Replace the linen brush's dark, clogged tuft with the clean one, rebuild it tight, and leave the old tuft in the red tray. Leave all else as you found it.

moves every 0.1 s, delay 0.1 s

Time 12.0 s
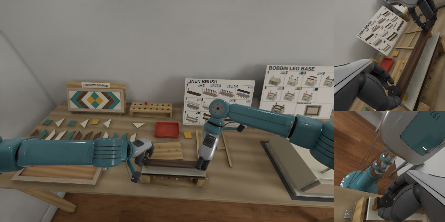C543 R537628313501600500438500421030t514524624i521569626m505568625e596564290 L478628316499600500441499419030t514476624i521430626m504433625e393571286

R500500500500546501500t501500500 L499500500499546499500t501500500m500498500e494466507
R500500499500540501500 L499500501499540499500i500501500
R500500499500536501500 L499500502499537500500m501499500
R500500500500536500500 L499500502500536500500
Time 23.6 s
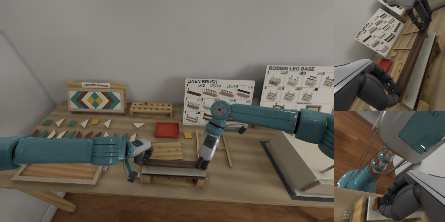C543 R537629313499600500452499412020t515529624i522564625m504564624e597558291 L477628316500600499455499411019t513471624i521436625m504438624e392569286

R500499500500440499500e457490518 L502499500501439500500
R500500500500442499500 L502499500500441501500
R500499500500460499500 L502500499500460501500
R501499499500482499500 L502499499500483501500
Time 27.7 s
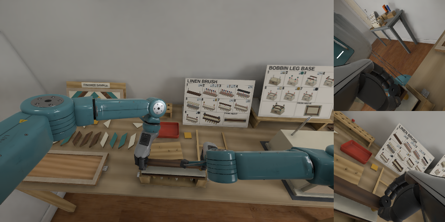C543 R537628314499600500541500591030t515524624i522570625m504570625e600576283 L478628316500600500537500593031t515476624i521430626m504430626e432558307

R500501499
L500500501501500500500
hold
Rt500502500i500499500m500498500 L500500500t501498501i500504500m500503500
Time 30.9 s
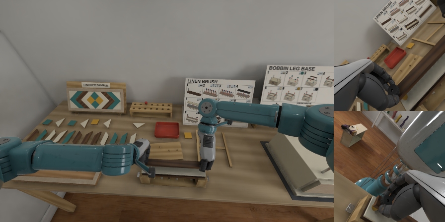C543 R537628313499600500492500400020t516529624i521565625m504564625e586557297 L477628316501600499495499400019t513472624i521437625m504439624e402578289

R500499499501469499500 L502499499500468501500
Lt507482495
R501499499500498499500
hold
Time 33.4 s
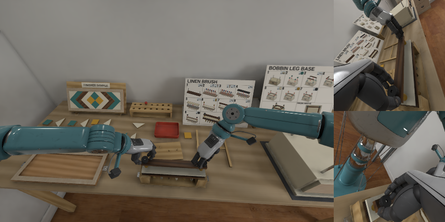C543 R537628314501600500411501455030t515524625i521569625m504569625e607555285 L478628315499600500412499453030t515477624i521431625m504431625e389559287

R500500500501534500500e517486487 L499500502499534500500
R500500500501531500500 L500500502499531500500
R500500500500529501500e508484493 L500500500500529500500e510514505
R500500500500528501500 L501499499500529500500e512522504
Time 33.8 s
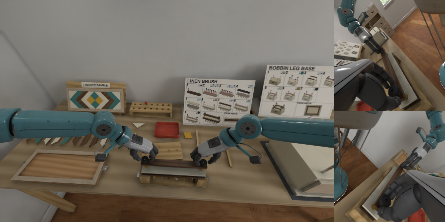C543 R537627313501600500400501504030t515524625i522570625m504569625e615550279 L477627316500600500400500500031t515477624i521431625m504430626e393553292

R500500499500528500500 L500500499500529500500
R499500498499528500500 L500500500500529500500
R499499500500529500500 L500500501500529500500
R500500501500530500500 L500500500500530501500
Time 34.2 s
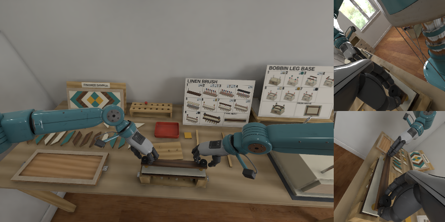C543 R537628313500600499410501544030t515524625i522570625m504569625e617547277 L478627316500600500409500541031t515477624i521431625m504430626e399560294

R501500501501534500500 L500500500500533501500e527500515
R500500501501543500500 L500500500500542501500
R500500501501552500500e485530508 L500501500500551500500
R500500501501557500500 L501501500500556500500
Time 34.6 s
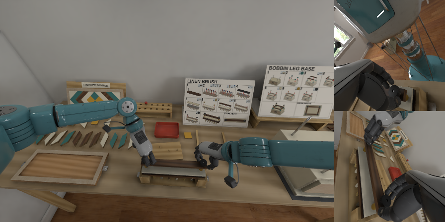C543 R537628313501600499444501583030t515524625i522570625m504569625e618558274 L478627316500600500441500581031t515477624i521431625m504430626e410561301

R499501501501559500500e462532525 L500501501500558501500e549490516
R499502500500559500500 L500502501501559501500
R500502500500553499500 L500502501501553501500
R500501499500532499500e471517512 L500501500501532501500e520494503
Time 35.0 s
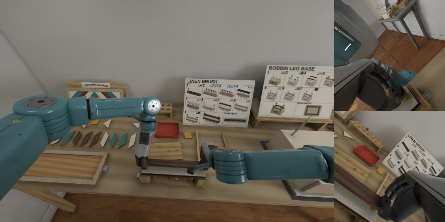C543 R537628314499600500525500597030t515524625i522570625m504569625e604572282 L478628316501600500521500598031t515477624i521431625m504430626e429559307

R499501498 L500500500501512501500
R500501499500502499500
R500501500
hold
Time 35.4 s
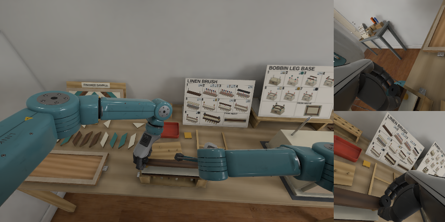C543 R537628313499600501551500586030t515524625i522570625m504569625e597576285 L478628316500600500549500587031t515477624i521431625m504430626e434557308

R500500500500499499500t500504500i500497500m500498500 L500500500500499500500t500497500i500504500m500504500
R500500500500497499500t500506500i500496500m500496500 L500500500500497500500t500495500i500505500m500506500
R500500500500495500500i500496500 L500500500500495500500i500505500m500506500
R500500500500490500500t500500499i500496500m500496500 L500500500500490500500t500496501i500501500m500504500
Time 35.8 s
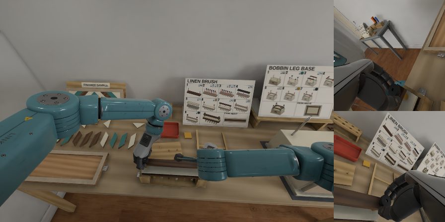C543 R537628313500600501550499587026t515527625i522568625m504567625e597576285 L478628316500600500547500588026t515474624i521433626m504434626e434557307

R500500500499482500500t500500499i500495500m500496500 L500500500500482500500t501496499i500504499m500501499
R500500501499465500500t500507498i499497499m499500500 L500501500500465500500t502489497i499508497m501502498
R500500500500449501500t500514497i499494498m500499499e541470480 L500501500500449500500t503483495i499513496m501504498e465505493
R500500499500442501500t501520495i499491497m500498499 L499500500500442499500
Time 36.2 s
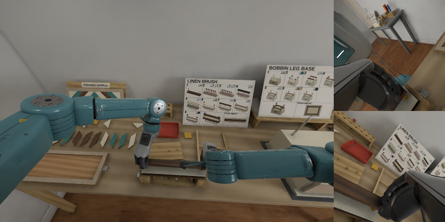C543 R537628313500600500513500599022t516527624i521565625m504564625e608568280 L478628316499600500509500600020t514472624i521435625m504438624e425559306

R501500499500441500500i500490497m500497499 L500500500500442499500t503483495i499513496m500504499e451502485
R501500500500445500500i500488497m500496499 L500500500500446499500m500504499
R501500500499450501500t500517495i499488496m500495498e510466497 L500501500500450499500t504482495
R500500500499458502500i499488496 L500501499500458499500
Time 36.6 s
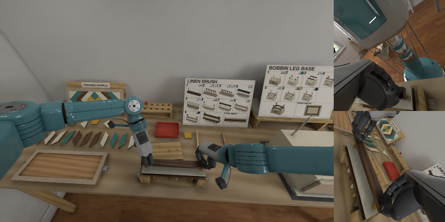C543 R537628313501600500443501582019t516530624i522566625m504564625e618558274 L478628316499600500440499580019t513472624i521436625m504439624e410560301

R500500500500467501500t501516495 L500500499500468499500e475495487
R500500500500473501500 L500500499500474499500
R500500501500476500500 L500501500500475500500
R500500501500476499500e493494508 L500501500499475500500t505483495i500511497
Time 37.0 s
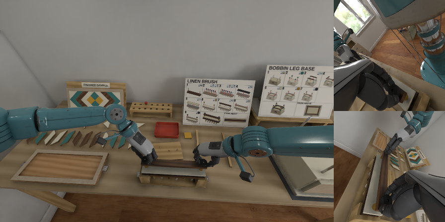C543 R537628313500600500409500542019t515530624i521565625m503564625e616546278 L478628316500600500408500540019t513472624i521436625m504439624e399558295

R500500501500472499500e498518501 L500501500500472500500t506482495i500512497
R500500500500467500500e498532499 L500501500500468500500
R500500500499464501500e493534502 L500501499500465500500e487497490
R500500500499463501500 L500502499500464500500
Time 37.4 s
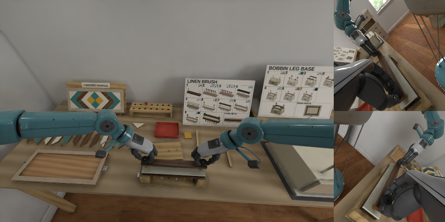C543 R537629314501600500400501503019t516530624i521565625m503564624e614550280 L478628316499600500400499499019t514472624i522436625m504439624e393555291

R500500499500463501500 L500502499500463500500
R500500499500463500500 L500502499500463499500
R500500499500460499500 L501502499501460500500
R500500500500452499500e464501525 L501502500501452500500
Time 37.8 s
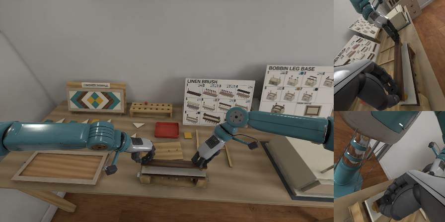C543 R537629314500600500413499451019t515530624i521565625m503564624e607558285 L478628316500600499414500449019t513472624i522436625m504439624e389560287

R500500500500445500500 L501501500501445500500
R500500499500442500500e455498524 L501501500500441499500t507482494
R500500499501441499500e456492521 L502501500501440500500
R500500499501440499500e459489517 L502501500501440500500e555535514
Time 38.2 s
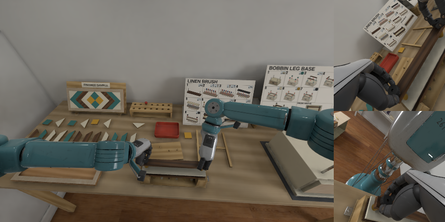C543 R537628313499600500470499405019t515530624i521565625m503564624e591558295 L477628316501600499473499404019t513472624i522436625m504439624e397574287

R500500499500447499500 L502501499500447501500
R501500499500469499500 L502501499500469501500
hold
L502501500500498501500
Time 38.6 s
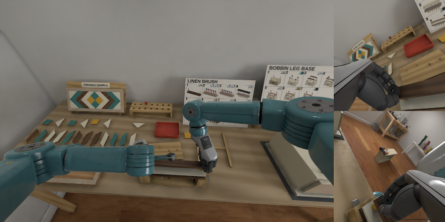C543 R537628313499600500538500408019t516529624i521565625m504563624e578555300 L477628316501600500541499409019t513471624i522436626m504439625e415585291

hold
Lt508482495
R501500500500500500500t499518495 L501500500500500500500
hold
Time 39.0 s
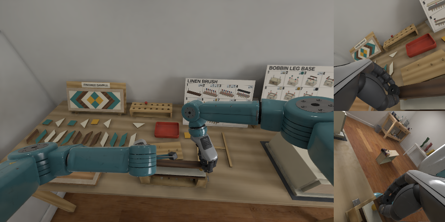C543 R537628313499600500539500408019t516529624i521565625m504563624e578555300 L477628316500600500543500410019t514471624i522436626m504439625e416586291

L501500500
hold
Rt500513496i500492498m501497499 Lt504487497i499510497m500503499
R501500499501504499500t500504499i500497500m500499500 L502501501500504501500t501496499i500504499m500501500
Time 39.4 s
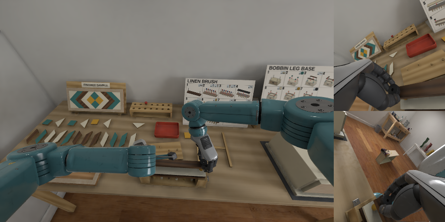C543 R537628314499600499539500408019t515530624i521565625m504563624e578555300 L477628316501600501543500410019t516471624i522435626m504439625e415586291

R501500499501508499500t500499500i500501500m500501500 L503501501499509501500t499500500i500499500m500499500
R501499499500513499500t500499500 L503500501499514501500t500501500m500498500
R501499500500520499500t500499500i500502500m500502500 L502499501500520500500t500502500i500498500m500498500
R501499500500535500500t501499500i500503500m500503500 L501499501500535500500t501502500i500498500m500498500e468479497
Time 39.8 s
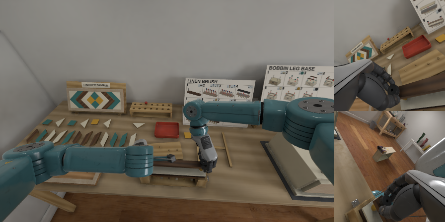C543 R537628313500600500529500404023t515527625i522566625m504564624e579556299 L478628316500600500533500406022t515473624i522434626m504437625e413584291

R501499500500550500500t501498500i500503500m500503500e533502488 L500499500500550501500t501504500i500496500m501496500
R501499500500557500500t501498500 L500499499499558501500
R501499500500558500500t501498500i500499500e545500478 L499499500499559501500m500498500
R501500500500555500500i499500500m500502500 L499500500500555500500t499500500m500498500
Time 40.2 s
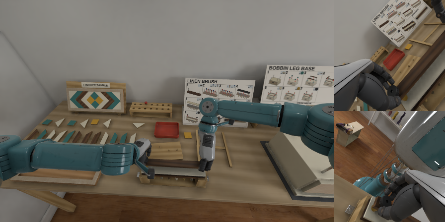C543 R537627313500600500465500406028t515525625i522569625m504567624e591557295 L478628316499600500469499405030t516477624i522430626m505433625e397573288

R501500501500551500500t500499500 L499500500500551499500m500498500
R500500500500546501500i500501500m500502501e534495476 L499500501499546499500m500498500e495465507
R500500500501540501500 L499499502499540500500
R500499500501536501500 L499499502500535500500
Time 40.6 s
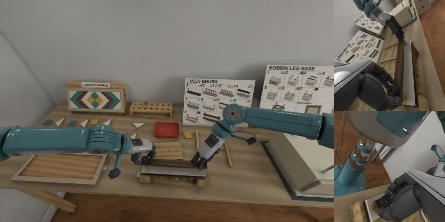C543 R537627313501600499411500455030t515524625i521569625m504569625e608556285 L478628315500600500412499452031t515477624i522430626m504431625e389560287

R500500500500533500500e518488485 L500500502500533500500i499500499
R500500500500531500500 L500500501500531500500
R500500500500529500500e509485492 L500500500499530500500e511511507
R500500499500529500500 L501500499499530500500e512520505
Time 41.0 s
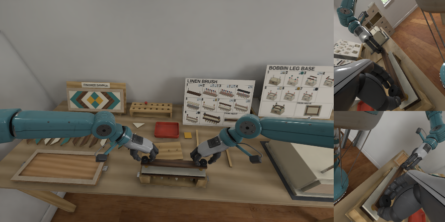C543 R537627314501600500400501504031t515523625i521569625m504570625e615551279 L478627316500600500400500499031t515477624i521430625m504430625e393553292

R500500499500529500500 L500499500500529500500
R500500499500529501500 L500500500500530500500
R500500500500530501500 L501500500500530500500
R500500501500531500500 L501500500500531500500
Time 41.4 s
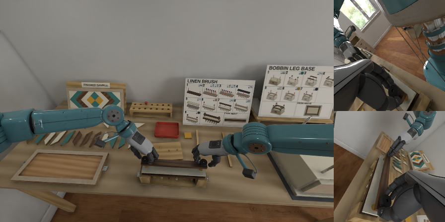C543 R537627313500600500410501544031t515523625i521569625m504570625e618549276 L478627316500600500409500541031t515477624i521430625m504430625e399559295

R500500501500535500500 L500500500500535500500
R500500501501544500500e493526500 L499501500500544501500e537499518
R500500501501553500500 L500501500500552501500
R500500501501557500500 L501500501500556501500e548495517
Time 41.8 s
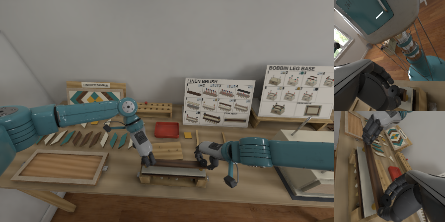C543 R537628313500600499445501584031t515523625i521569625m504570625e618559273 L478627316500600500443500582031t515477624i521430625m504430625e411561301

R500501501501559500500e460533525 L500501501501558501500e547491515
R499502500500559499500 L500502501501558501500
R499502499500551499500 L500502500501551501500e534492506
R499501499500530499500 L500501500500530501500
